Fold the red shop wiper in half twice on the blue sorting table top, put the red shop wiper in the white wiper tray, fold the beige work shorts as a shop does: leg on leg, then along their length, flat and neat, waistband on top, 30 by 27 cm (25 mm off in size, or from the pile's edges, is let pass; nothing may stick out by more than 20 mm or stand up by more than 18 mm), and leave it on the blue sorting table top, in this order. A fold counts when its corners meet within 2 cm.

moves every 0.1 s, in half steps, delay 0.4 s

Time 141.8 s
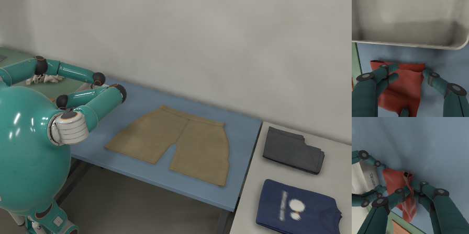C537 R396817646510585552470552420000t500493646i512508646m488506648e455736595 L407818673472595511590530467050t500535646i512467647m488467647e352743656

hold
L500494500t500501500
L500488500
L499484498t500499500
L498488494t500499500
L495492487498500501500
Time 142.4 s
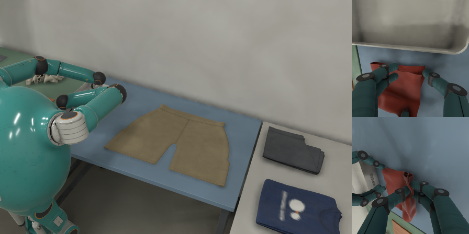C537 R396817646510585552470552420000t500493646i512508646m488506648e455736595 L407818674472596510590529467050t500535645i512467647m488467647e352743656

L490498480
L491502482
L492506490
L494510496
L496514500
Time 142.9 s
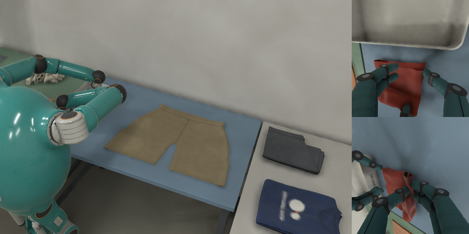C537 R396817646510585552470552420000t500493646i512508646m488506648e455736595 L406815672472596510590530467050t500534645i512467647m488467647e350741657

hold
hold
L500500500
hold
hold
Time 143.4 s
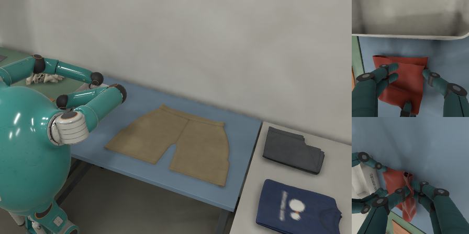C537 R396817646510585552470552420000t500493646i512508646m488506648e455736595 L405817670472596510590530467050t500534645i512467647m488467647e349742657

hold
L500502500
hold
L498504501
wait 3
L501502502
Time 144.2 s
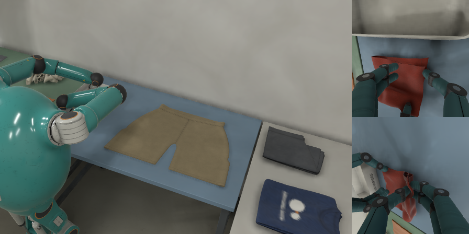C537 R396817646510585552470552420000t500493646i512508646m488506648e455736595 L405818670472596510590530467050t500534645i512467647m488467647e349743657

hold
L501502502
L502502506
L503502507
L503502507
L503502507
L503502507
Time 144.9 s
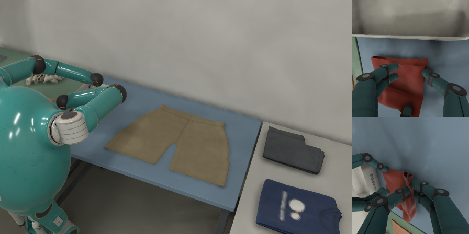C537 R396817646510585552470552420000t500493646i512508646m488506648e455736595 L405818671472596510590530467050t500534645i512467647m488467647e349743657

L503502507
L504502509502500499500
L504502509t500502501
L501502508
L501502508t500503501
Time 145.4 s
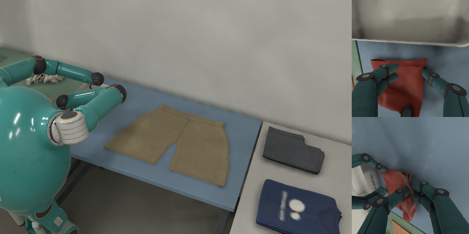C537 R396817646510585552470552420000t500493646i512508646m488505648e455736595 L405818673472596510590529467049t500533645i512467647m488467647e350743656

L502502506500500500500
L501502504
hold
Lt500504501
hold
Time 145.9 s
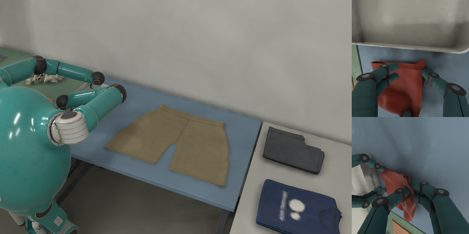C537 R396817646510585552470552420000t500493646i512508646m488505648e455736595 L406818674473596510590529467049t500533646i512467647m488467647e351743656

hold
L503498501t500504500
L502492499
L505486496
L506482493t500500499
L508482493t500498500
L508484493
L509486490t500498500
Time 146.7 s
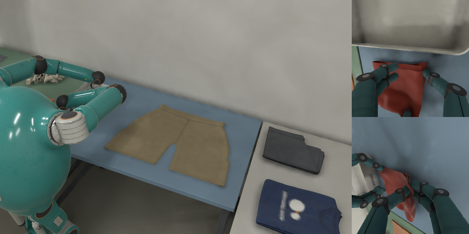C537 R396817646509585552470552420000t500493646i512508646m488505648e455736595 L407816674473596510590529467052t500537646i512467647m488467647e351742656

L510486487
L511488485
L511490485
L508492488
L505496491
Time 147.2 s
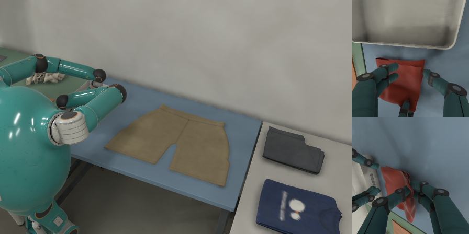C537 R396817646510585552470552420000t500493646i512508646m488505648e455736595 L409812672473596510590529467050t500535646i512467647m488467647e353740656

L502498495
hold
L500500500
hold
Ri500493497m500488494
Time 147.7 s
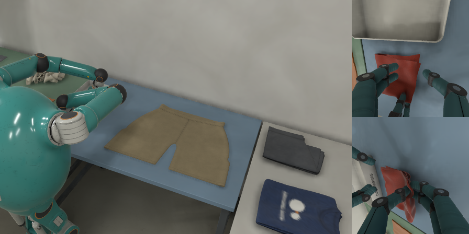C537 R396817646510585552470552420000t500493646i512508646m488505648e455736595 L411810669473596510590529467050t500534645i512467647m488467647e354739655

Rt500507496i500497498m500494496
Rt500496498i500505500m500505498
Rt500488500i500511501m500512499
Rt500486501i500511502m500514500
Ri500508501
Rt500495500m500505500
Rt500499500m500501500
hold
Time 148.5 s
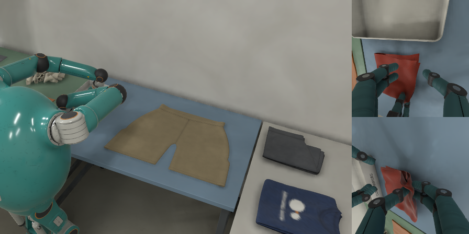C537 R396817646510585552470552420014t500484645i512516646m488514646e455736595 L411810669473596510590529467050t500534645i512467647m488467647e354739655

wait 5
R500494500t500494500i500506500m500506500 L494498502t500495500i500506500m500506500
R499488498 L488496507499500498500
R499482496497500499500 L480494510498500494500t500495500
R499478496496500500500 L476494510497500493500t500495500i500505500m500505500
R498474494496502501500 L469492514497500493500t500498500i500501500m500501500
R499470492496502501500 L465492516496500491500t500496499i500504499m500504499
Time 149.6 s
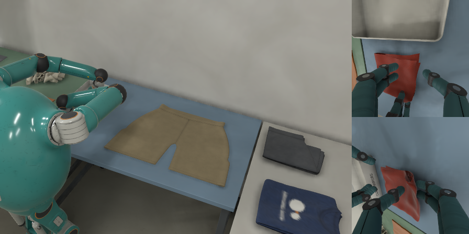C537 R396816645510585552470552420027t500477646i512521647m488521647e455736595 L410810669473596510590529467046t500532645i512470647m488469647e352739656

R503470490496500500500e504472500 L463492516496500489500t500497500i500502500m500502500
R505470490496500500500 L462494517496500489500t500496499i500504499m500504499
R505474490494498500500 L465496516496500491500t500492498i500507498m500507498
R506478489491496499500 L467498515495500493500t500500501i500499500m500499500
R512482487488492498500 L471500514497500493500t500502501i500498501m500498501
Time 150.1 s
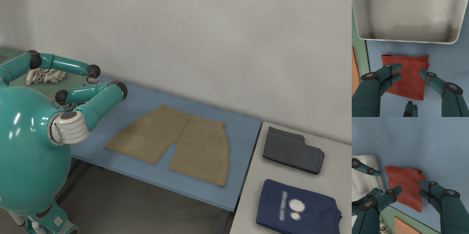C537 R395809644510587549470549418034t500474646i512525647m488525647e456730595 L402808673481598508592521466035t500527645i512475647m488475647e339737660

R516482485486488497500 L471502514497500493500i500496501
R519482482486488497500 L470502512498500494500
R522484479486488497500 L472502511498500494500
R526488473484488498500 L474504510498500494500
R529488469484486498500 L477506511498500494500
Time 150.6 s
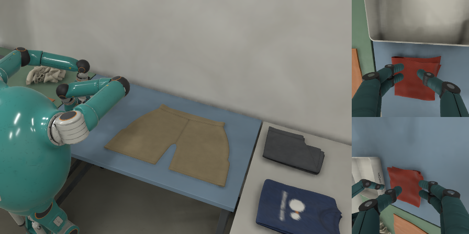C537 R398803640508590542474543413035t500474646i512525647m488525647e460724593 L393807677489599505593512466030t500524645i512477646m488477646e326737662

R533488468486486497500 L477508511498500494500
R534490467486488497500e530478478 L478510509498500494500
R536492466486490497500e530480478 L481510507499500496500
R534494467487490499500e529486476 L483510507499500496500
R531498470488490498500 L487510505497500497500
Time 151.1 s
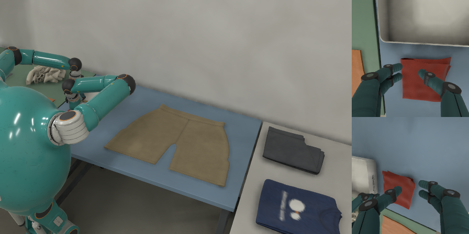C537 R406799632506596529488529405035t500474646i512525647m488525647e468719588 L386809680495600503594505465032t500525645i512476647m488476647e317737662

R527498476490492497500 L491506504499500496500
R521500481491494499500 L493508503
R514500486496496500500 L494506502499500498500
R508500493497498499500
hold
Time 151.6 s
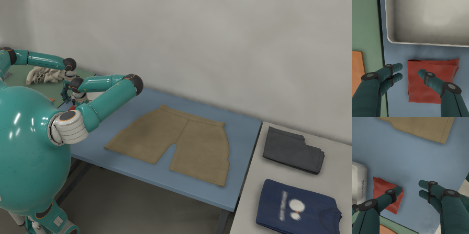C537 R414797624506598520497520402035t500474646i512525647m488525647e475715582 L382811682498600501594502465032t500525645i512476647m488476647e312738661

hold
hold
R500500500 L500500500499496498500t500508500i500492500m500492500
L497498499499492498500t500509500i500491500m500491500
L494498500497490499500
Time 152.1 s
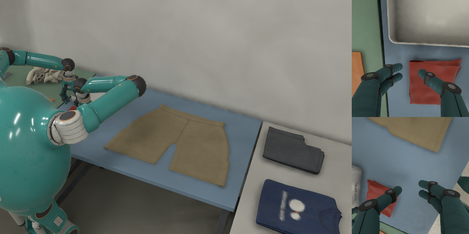C537 R417797621506598516500516401035t500474646i512525647m488525647e477715581 L381812682500600500594501465032t500525645i512476647m488476647e311738661

L494498500497488499500
L491498499497486497500
L490496497496484495500
L488496498496480495500
L487498499496476495500
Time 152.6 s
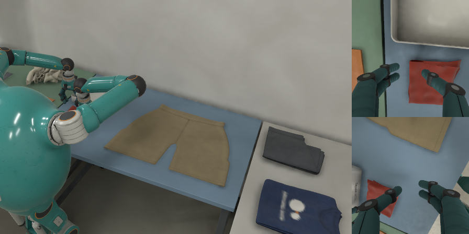C537 R417797621506598516500516401035t500474646i512525647m488525647e476715581 L380812682501600499596499471048t500533646i512468647m488468647e309738661

L485498500496474495500
L485496500494474496500
L484496498493472494500
L484498498493470494500
L484498498493470494500
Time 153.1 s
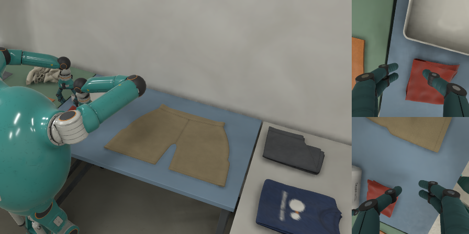C537 R417797621506598516500516401035t500474646i512525647m488525647e476715581 L377811681506600496599494490050t500534645i512467647m488467647e303738660

L484498498496472495500
L484498498496472495500
L486498497493472494500
L484500498493472494500
L484500498493472494500
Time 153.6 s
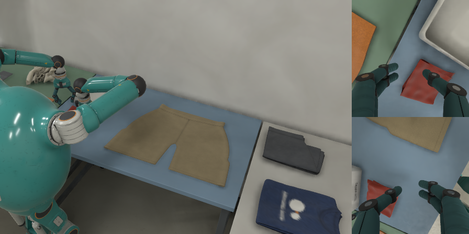C537 R417797621506598516500516401035t500474646i512525647m488525647e477715581 L373810681513599493598489518050t500534645i512467647m488467647e296737658

L484500498491472495500
L484500498489472494500
L485502500487472494500
L484502498487474494500
L484502498487474494500
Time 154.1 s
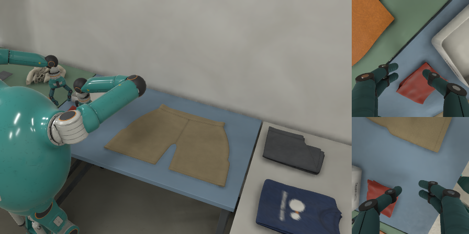C537 R417797621506598516500516401035t500474646i512525647m488525647e477715581 L369810680520598492589485544050t500534645i512467647m488467647e289736655

L486502497487474494500
L484502498487474494500
L484504498487474494500
L484504498488474496500
L486504497488474496500
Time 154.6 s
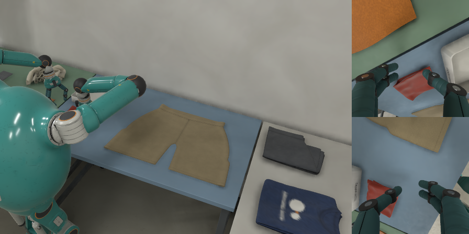C537 R417797621506598516500516401035t500474646i512525647m488525647e477715581 L365810679528595487573487567050t500534645i512467647m488467647e283736653

L486504497490476495500
L488504498490478495500
L488504498490480495500
L490504497492482497500
L493504498494486496500
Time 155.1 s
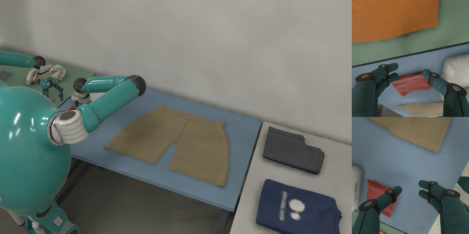C537 R417797621506598516500516401035t500474646i512525647m488525647e477715581 L361811678536592484554493584050t500534645i512467647m488467647e278735649

L493504498495488498500
L494502500495490498500
L496502500496494500500
hold
L499500498500498500500
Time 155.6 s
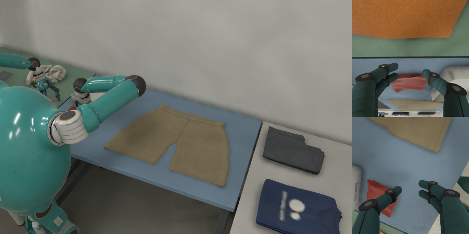C537 R417797621506598516500516401035t500474646i512525647m488525647e477715581 L358812678543589484538498592050t500534645i512467647m488467647e275735647

hold
L500500500
Lt500504500i500496500m500496500
Lt500512500i500488500m500487500
Lt500520500i500480500m500480500
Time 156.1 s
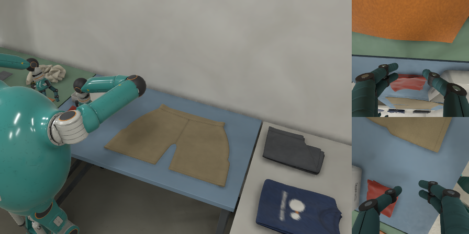C537 R417797621506598516500516401035t500474646i512525647m488525647e476715581 L357812678544588484534500594050t500534645i512467647m488467647e274734647

hold
Lm500490499
hold
Lt500501500i500499500
hold
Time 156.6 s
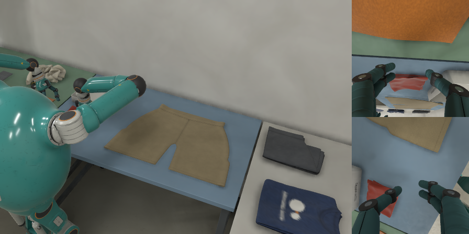C537 R417797621506598516500516401035t500474646i512525647m488525647e476715581 L357812678544588484534500594077t500548646i512454647m488454647e274735647

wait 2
L509496496501500502500t500495500i500504500m500505500
L520494492502498506500t500487500i500512500m500512500
L535490486502496510500m500512500
L547488482501494514500i500512500m500512500e535494523
L557488480502492516500t500496500i500512500m500512500
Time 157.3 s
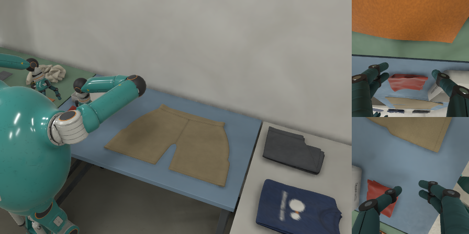C537 R417797621506598516500516401035t500474646i512525647m488525647e476715581 L357812678544588484534500594090t500554646i512447647m488447646e274734647

L565488479503492518500t500497500i500512500m500512500
L569490479504492520500t500495500i500512500m500512500
L570494481505492519500t500489500i500505500m500505500
L573498482505490519500t500488500i500505500m500505500
L573502482503488518500t500498500i500502500m500501500
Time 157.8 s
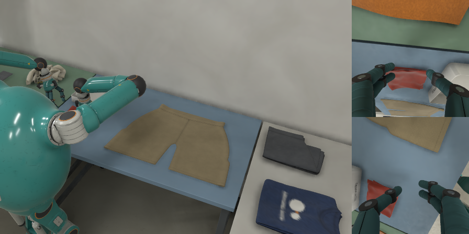C537 R417797621506598516500516401035t500474646i512525647m488525647e476715581 L369809673534593488529502596061t500541646i512463647m488464646e285735654

L575504483503488518500t500497499i500507499m500506499
L574508486503488518500t500496500i500503500m500502500
L572510491505488517500t500494499i500502499m500502499
L566514498504488516500t500490498i500505499m500505499
L557520503503490512500t500499500i500501500m500501500
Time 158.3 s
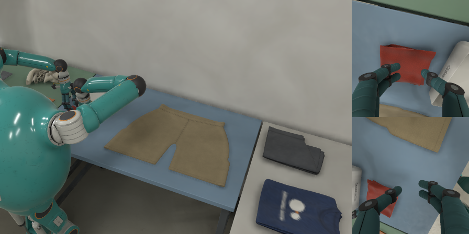C537 R417797621506598516500516401035t500474646i512525647m488525647e476715581 L389809668517598493519504598042t500531646i512472647m488473647e309738661

L543524507500494511500t500496499i500504500m500504500
L532522509500496506500t500503501i500497501m500498501
L523516508501496504500m500498501
L510510505t500502501
hold
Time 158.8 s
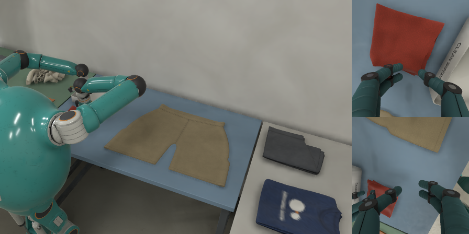C537 R417797621506598516500516401035t500474646i512525647m488525647e476715581 L408814668502600496508504600030t500524645i512477646m488477646e334742661

hold
L500508500
L500516500
L499520498
L502516499
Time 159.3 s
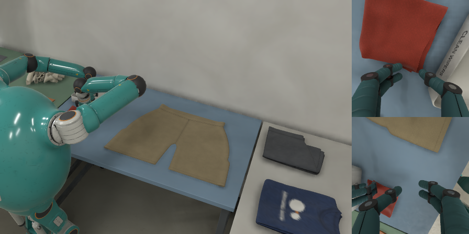C537 R417797621506598516500516401035t500474646i512525647m488525647e476715581 L410816669500600497506503600034t500526645i512475647m488476647e338743660

L502510499
hold
hold
hold
hold
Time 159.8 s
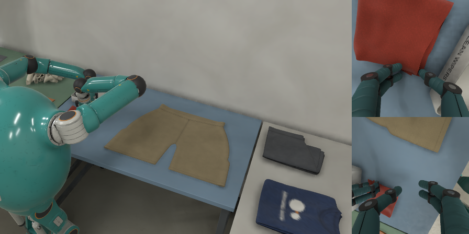C537 R417797621506598516500516401035t500474646i512525647m488525647e477715581 L411820669500600497506503600034t500526645i512475647m488476647e338745659

L500504500
hold
L500506500
hold
hold
Lt500501500
L500504500
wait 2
Lt500492500i500504500m500505500
Lt500491500
Lt500496500i500504500m500505500
Lt500496500i500504500m500505500
L498506501i500504500m500505500
hold
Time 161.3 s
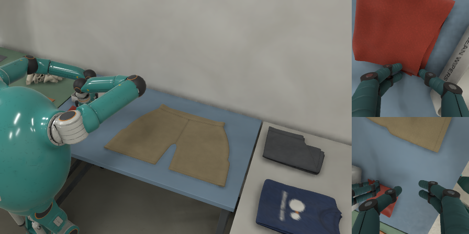C537 R417797621506598516500516401035t500474646i512525647m488525647e477715581 L411820669500600497506503600030t500523645i512476646m488477647e339745659

Li500504501
hold
Li500504501
Lt500496499i500502499m500504499
Lt500491497i500506498m500508498
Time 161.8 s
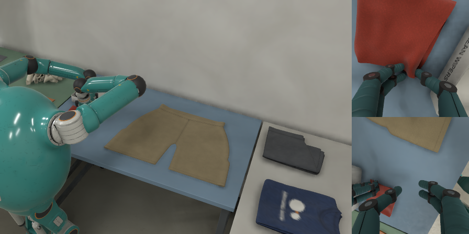C537 R417797621506598516500516401035t500474646i512525647m488525647e477715581 L411820669500600497506503600018t500518645i512481646m488484647e339745659

L499504503t500488496i500507497m500510497
Lt500492497i500506498m500507498
L500504500t500497499i500503499m500503499
Lt500501501i500501501m500500501
L500504500t500502502i500499502m500499501
Lt500503502m500498501
L500506500
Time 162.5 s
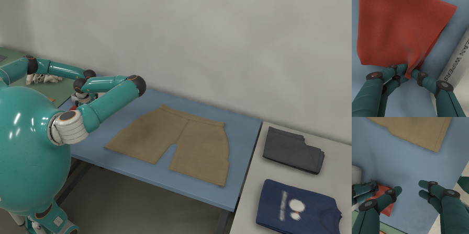C537 R417797621506598516500516401035t500474646i512525647m488525647e477715581 L411820669500600497506503600002t500509642i512487644m488493645e338745659

hold
Li500498501
Lt500502501
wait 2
L500504500
L500500500
L500498500t500502501
L500496500m500499501
Li500498501
hold
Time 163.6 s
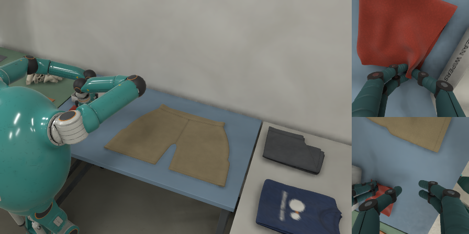C537 R417797621506598516500516401035t500474646i512525647m488525647e477715581 L411820669500600497506503600005t500511644i512487645m488491646e339745659

hold
L500498500t500502500i500498500m500499500
L500496500t500507500i500495500m500493500
L499492498498500501500t500512500i500491500m500487500
L500490496t500513500i500490500m500486500
L502488495
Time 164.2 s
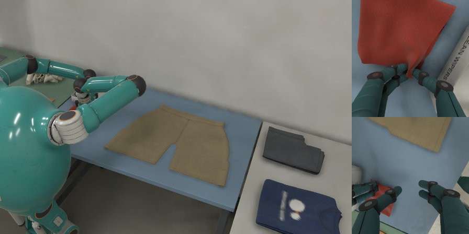C537 R417797621506598516500516401035t500474646i512525647m488525647e477715581 L411819669500600497506503600008t500513645i512485646m488489647e338745659

L504486494
L506486493
L506486493m500499500
L506488493
L508488493
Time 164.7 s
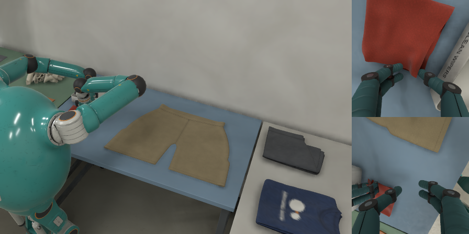C537 R417797621506598516500516401035t500474646i512525647m488525647e477715581 L411817668500600496506504600034t500526645i512475646m488476647e338743660

L508486493
L507486495
L507486495
L509488494
L509490494
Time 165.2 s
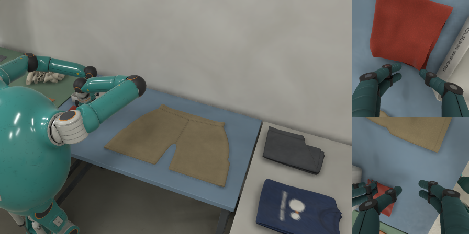C537 R417797621506598516500516401035t500474646i512525647m488525647e477715581 L413813666500600496506504600036t500527645i512474646m488474647e340742660

L507490497
L506492498
L504494499
hold
hold
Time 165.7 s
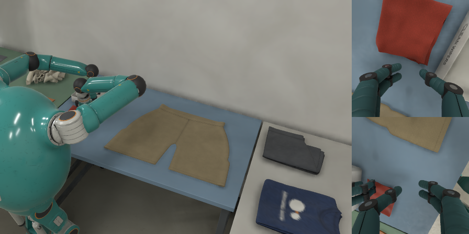C537 R417797621506598516500516401035t500474646i512525647m488525647e477715581 L415809665500600496506504600036t500527645i512474646m488474647e341740660

hold
B500500504
B500500517
B500500535
B500500550
B500500559
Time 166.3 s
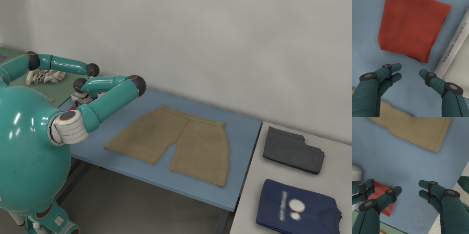C537 R416797621506598516500516401035t500474646i512525647m488525647e476715582 L415808664500600496506504600036t500527645i512474646m488474647e341740659

B500500562
B500500558
B500500548
B500500534
B500500516
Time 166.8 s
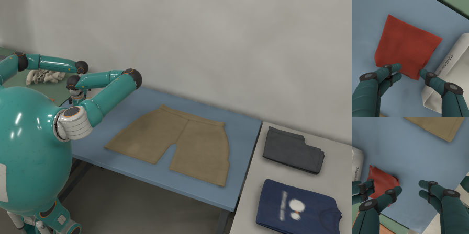C537 R403797628503598517517516403035t500474646i512525647m488525647e467715601 L395808671501600496489504599036t500527645i512474646m488474647e320740652

hold
hold
R512502503t500498500i500502500m500502500 L494498500500498500500i500499501m500499500 B500500501
R525504506498498502500 L484496503
R537506509 L478496504500494498500t500501500i500499500
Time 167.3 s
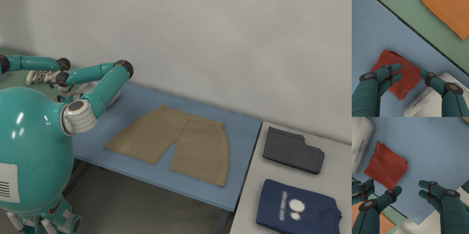C537 R391797632501598517529516406035t500474646i512525647m488525647e461715611 L378808673501600496476504597036t500527645i512474646m488474647e309740646

R545506515496498502500 L474496502502492498500m500499500
R552508520496496504500 L470494500502492498500
R554510526496496504500 L468494498500490498500
R552512532494496504500 L470494494500488498500
R547512539492494505500 L473496490502486496500
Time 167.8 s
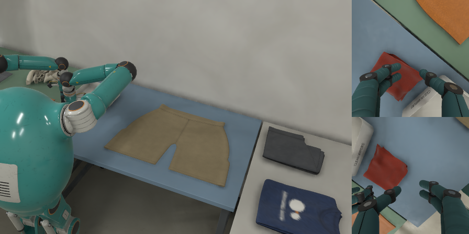C537 R398798634500599516530516406038t500472646i512527647m488527647e468716608 L374807673502600496473504596038t500528645i512473647m488474647e304739646

R535512546492484503500 L481498481502480498500
R526512554492476501500 L486500473502474498500
R511512563492472501500 L494500468502472498500
R497512568492470501500 L500500466502472498500
R482512563492470501500 L508500469502472498500
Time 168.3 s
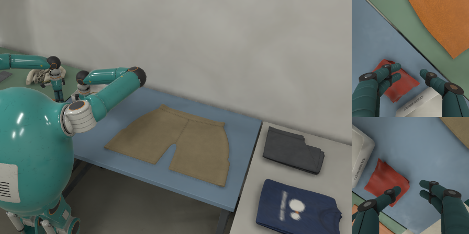C537 R411801643495599510535512407038t500472646i512527647m488527647e476719603 L366806672505600499462503592038t500528645i512473646m488473647e294738644

R472510556492470501500 L516500471502470500500
R460510551494470498500 L524502472502472500500
R451512550496470496500 L532504474500474498500
R445512550496470496500 L538508473500472498500
R445512546496470496500 L540510473500472498500
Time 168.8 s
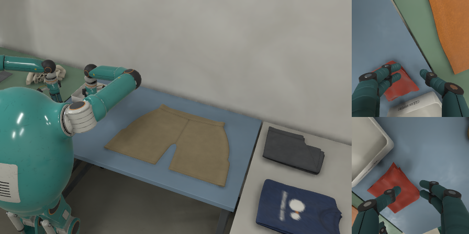C537 R410805661492600499561504421038t500472646i512527647m488527647e465726610 L367806662507600503436502577038t500528645i512473646m488473647e291739643

R451512540498470496500 L539512479500474498500
R460514529498472496500 L533514486500474498500
R473518514498474498500 L526518494500474500500
R482522503500474498500 L518522501500476500500
R488522499502478498500 L512522503500480500500
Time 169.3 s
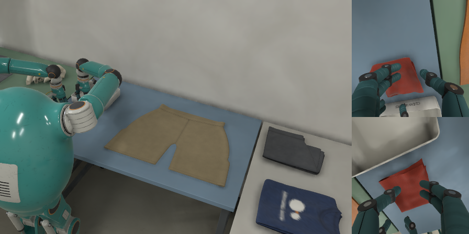C537 R397808672496600492580499440038t500472646i512527647m488527647e439733618 L376808656507600505420503560038t500528645i512473646m488473647e299742645

R490522497500484500500 L510522503500482500500
R494518496500488500500 L508518503500486500500
R496514496500490500500 L504514504500492500500
R498508498 L502506504502496500500
hold
